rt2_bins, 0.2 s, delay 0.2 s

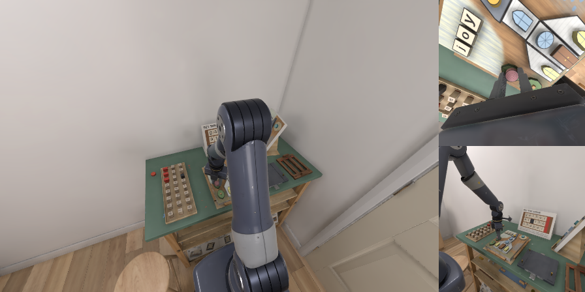R 456 -25 50, 0 0 -100, -63 -77 0, 27. Base. Camera 20 124 702, 71 -27 -65, -35 -94 0

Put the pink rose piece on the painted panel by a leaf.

0 128 128 128 128 128 127 158 128 128 128
